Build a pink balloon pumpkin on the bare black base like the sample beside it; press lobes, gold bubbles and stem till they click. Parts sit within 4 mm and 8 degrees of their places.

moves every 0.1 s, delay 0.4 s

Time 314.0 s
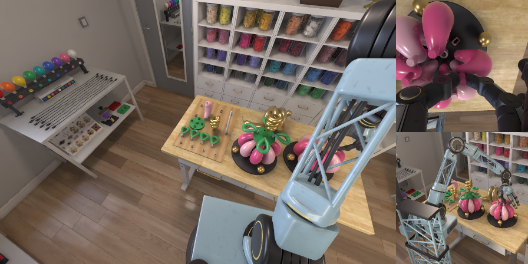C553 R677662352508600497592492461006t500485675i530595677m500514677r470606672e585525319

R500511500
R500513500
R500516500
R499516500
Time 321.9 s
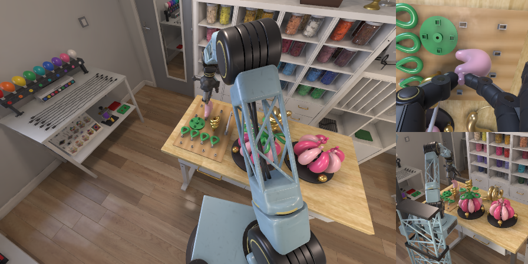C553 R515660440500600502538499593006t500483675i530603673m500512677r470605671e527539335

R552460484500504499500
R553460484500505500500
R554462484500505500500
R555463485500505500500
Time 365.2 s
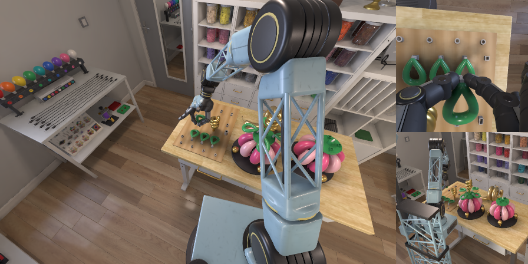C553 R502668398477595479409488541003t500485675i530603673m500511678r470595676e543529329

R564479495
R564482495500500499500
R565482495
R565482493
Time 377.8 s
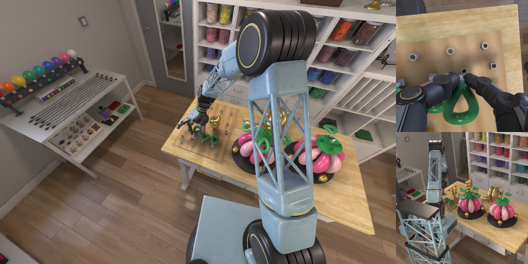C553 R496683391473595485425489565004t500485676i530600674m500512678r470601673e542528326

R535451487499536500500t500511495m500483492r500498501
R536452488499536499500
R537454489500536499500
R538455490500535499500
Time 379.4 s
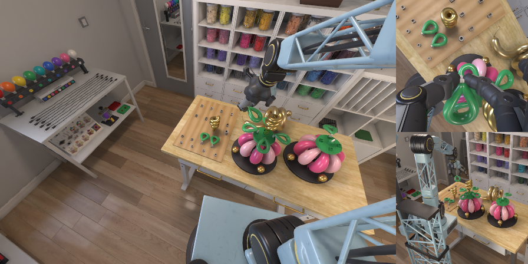C553 R561614375499596529593490536002t500486675i530595676m500511678r470594676e559500248

R568500492498541499500
R568507492499540499500
R568513491499539498500
R565520491498540499500
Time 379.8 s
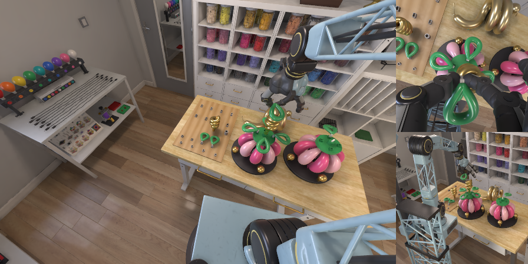C553 R584608372513596525598490485002t500486675i530595676m500511678r470594676e559500247

R563526492499540499500
R561533492499541499500
R558539492499542499500e512513560
R553543493499541499500
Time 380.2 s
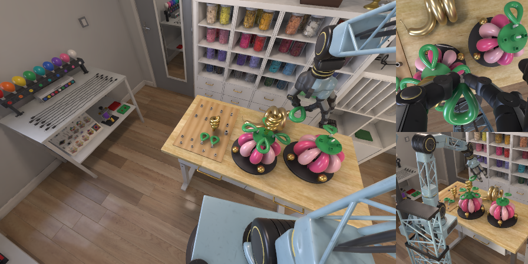C553 R616611367525596510569490428002t500486675i530595676m500511678r470594676e561501262

R547545494499539499500
R541544494499535499500
R535543494500531499500
R525536496500524500500
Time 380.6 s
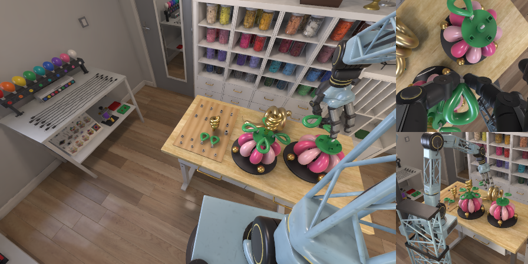C553 R637622364526597496523489403002t500486675i530595676m500511678r470594676e565504279

R515525497500514500500
R507513499500506499500
R501505499501502499500t500509496m500486494
Rt500505498i500499501m500491497r500499500
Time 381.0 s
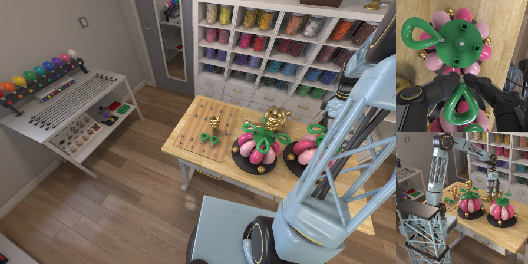C553 R654641361520596482472488405002t500486675i530595676m500511678r470594676e572513303

R500499500t500504498i500501500m500493497r500501500
Rr500502499
R500501501i500502499m500493497r500503499
R499503502500500499500r500502499
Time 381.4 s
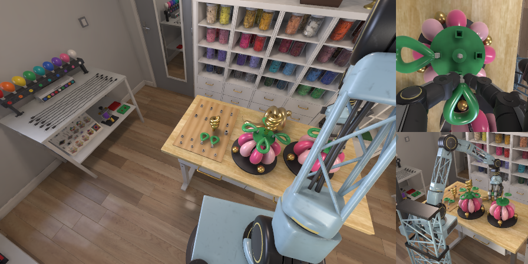C553 R659648360517596480458488410002t500486675i530595676m500511678r470594676e575517309

R500505502e494503508
R500505501e493504509
R500506500e495504507
R500505500e499503504
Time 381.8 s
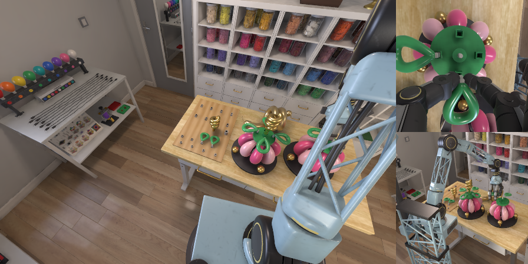C553 R659648360518596480459489410004t500485675i530596676m500512678r470596676e575517310

R500506500e499502504
R500506500e498502506
R499506500e496503507
R500504500e495503507
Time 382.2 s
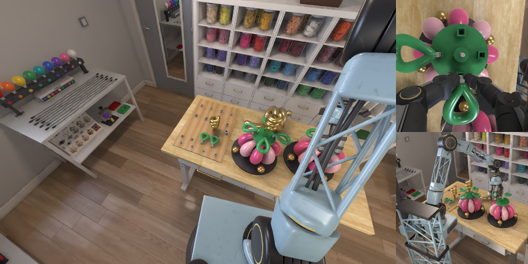C553 R659650360518596480459489410004t500485675i530597675m500512678r470597675e573519313

R500504499500499500500e495503506
R500505500e498503504
R500505500
R500503500
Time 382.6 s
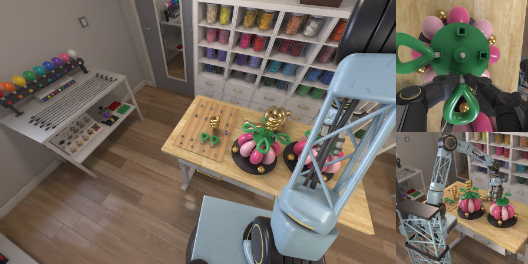C553 R659653361518596480459489410004t500485675i530597675m500512678r470597675e572520315

Rt500506498m500491496
Rt500507498i500499500m500489496r500499500
Rt500508497i500499501m500487495
Rt500505498m500492497
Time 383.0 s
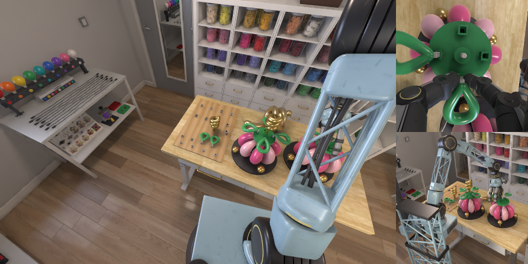C553 R659654361519596480459489409003t500485675i530597675m500512678r470597675e571521317

R500501500t500501500i500501500m500499500r500501500
R500500500t500499500m500501500
Rt500499500
R500500499t500498500m500501500
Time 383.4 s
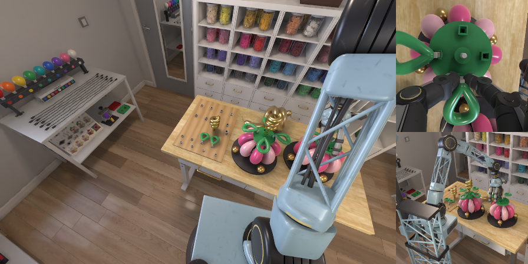C553 R659654361519596480459489409003t500485675i530596676m500511677r470596675e571521317

hold
R500499500t500495500m500504500
Rt500491500i500512493m500508500r500512493
R500500500t500491500i500517490r500517490
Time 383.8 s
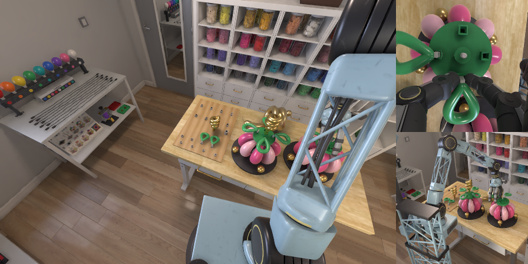C553 R659654361519596480459489409006t500484675i530597676m500513678r470597675e571521317

Rt500495500i500519488r500520487
Rt500499500i500517488r500516489
R500497500i500512491r500512491
R500492500i500508494r500507494
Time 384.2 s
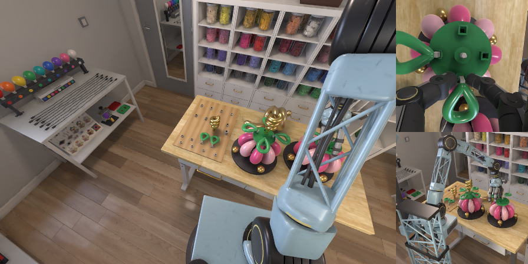C553 R659654361519596480459489409016t500479675i530602673m500518678r470602673e571521316

R498487500500499500500i500504496r500503497
R495483502500496500500
R487480506500489500500r500504496
R475476512500479500500i500505496
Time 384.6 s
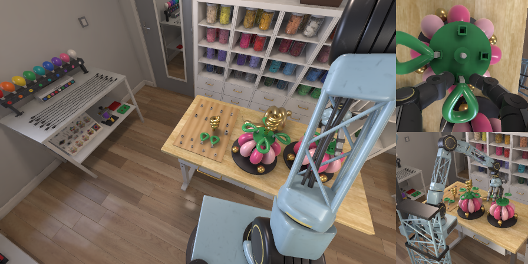C553 R659653361519596480459489409022t500476675i530623659m500522678r470623658e571520316

R463472516500469500500i500505496
R454470520500461500500
R450472521499458501500
R450474522499457501500
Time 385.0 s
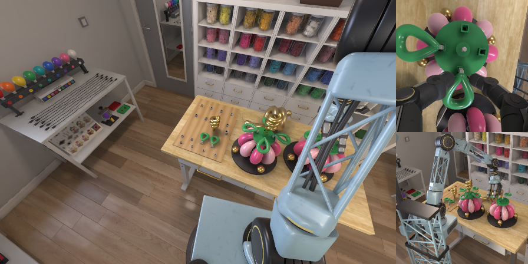C553 R655646362521596482470489405022t500476675i530620661m500522678r470621661e569517311

R450477523500457501500
R449480522500457501500
R448485522500457501500
R448493522499456501500
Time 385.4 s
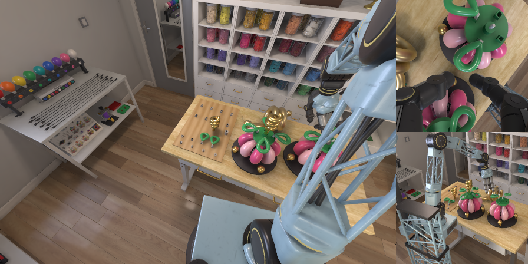C553 R636634371527596495525488404022t500476675i530625657m500522678r470621660e562509294

R448501521499457501500
R449508519499458501500
R450514516500459502500
R453519512500459502500
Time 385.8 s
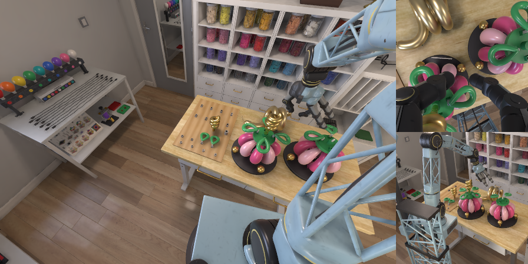C553 R614627381524596511577488437022t500476675i530625657m500522678r470621660e560504280

R455520509500460501500
R456521507499461501500
R458520506499462501500
R458521504500462501500
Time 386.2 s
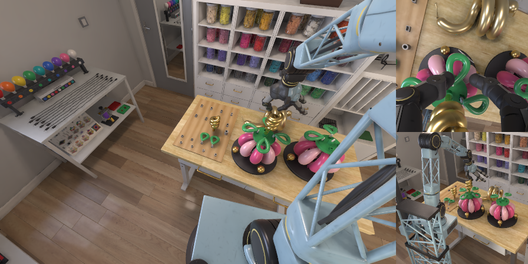C553 R593630388513597522599488493022t500476675i530625657m500522678r470621660e559503277

R457521503500461501500
R454523502500460500500
R452527502499459500500
R451531501499457501500
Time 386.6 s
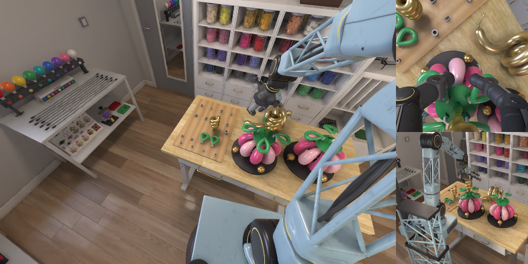C553 R572640391498597524583488554022t500476675i530625657m500522678r470621660e559504281

R451534500499456501500
R453537499500457501500
R454539497500457500500
R456541496500457500500
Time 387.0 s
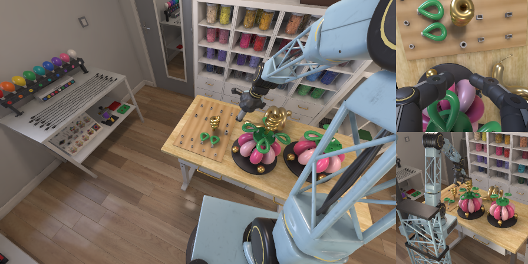C553 R554648391488597519545488588022t500476675i530625657m500522678r470621660e559506288

R456543496500457500500
R457544496500457501500
R457545495500456501500
R460544495500459500500
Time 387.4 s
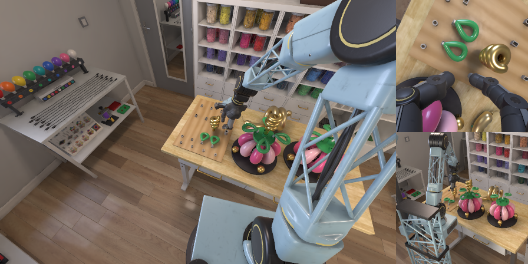C553 R532666390479598506476489596022t500476675i530625657m500522678r470621660e562514307

R464541496501464500500
R473533497501473500500
R484523497501483501500
R492513498501492501500
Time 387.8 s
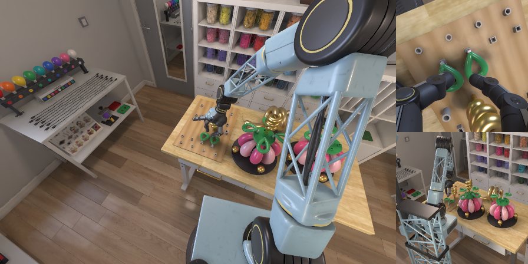C553 R516682388478597494429489569022t500476675i530625657m500522678r470621660e562524322

R497505499500497500500
R500501500
hold
hold
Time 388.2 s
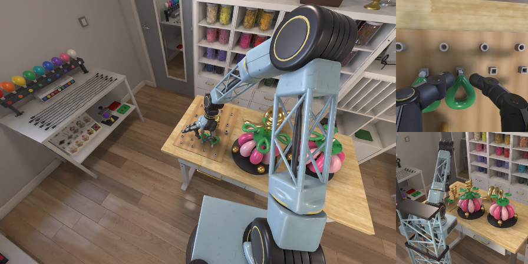C553 R506694386482597488409488540022t500476675i530625657m500522678r470621660e559535336

hold
R500506500500501501500
R500512500500502501500t500501500m500499500r500504497
R500515500t500504500m500495500
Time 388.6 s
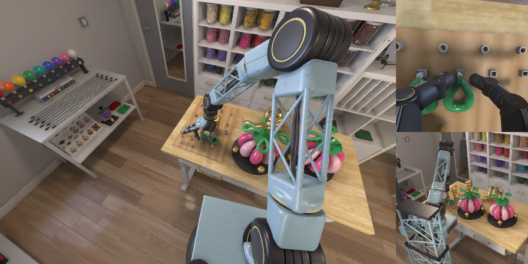C553 R506695386482598487409488539022t500476675i530625657m500522678r470621660e558536337

R500514500
R500508500t500504500m500495500
Rt500504500m500495500
R500500500t500504500m500495500
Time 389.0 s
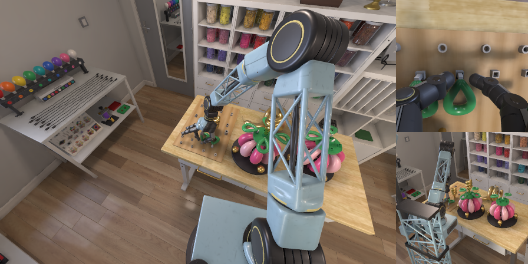C553 R506699386481597487410488541021t500477675i530625657m500521678r470623658e558538339

Rt500504500m500495500
Rt500504500m500495500
Rt500499500m500498500
Rt500502499i500499501m500495498r500499501
